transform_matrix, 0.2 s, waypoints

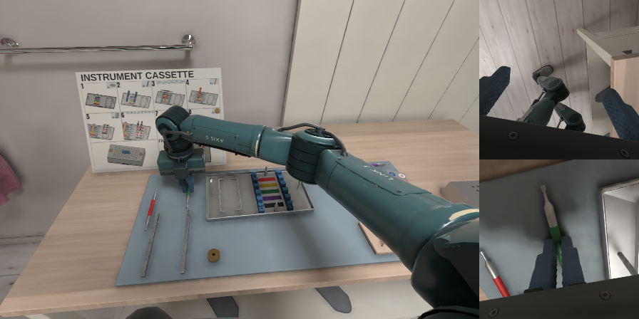R 557 -44 845, 0 0 -100, -25 -97 0, 8. L 287 423 982, 0 1 -100, 79 -62 0, 110. Base. Camera 109 -30 1309, 71 -27 -65, -35 -94 0
right matrix: 0.967 -0.254 -0.002 0.557 -0.254 -0.967 0.004 -0.044 -0.003 -0.004 -1.000 0.845; gripper: 0.008
left matrix: 0.618 0.786 0.004 0.287 0.786 -0.618 0.009 0.423 0.010 -0.002 -1.000 0.982; gripper: 0.110
base: 0.000 0.000 0.000

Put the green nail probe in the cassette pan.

right matrix: 0.988 -0.152 -0.002 0.556 -0.152 -0.988 0.004 -0.046 -0.003 -0.004 -1.000 0.876; gripper: 0.000
left matrix: 0.618 0.786 0.005 0.287 0.786 -0.618 0.009 0.423 0.010 -0.002 -1.000 0.982
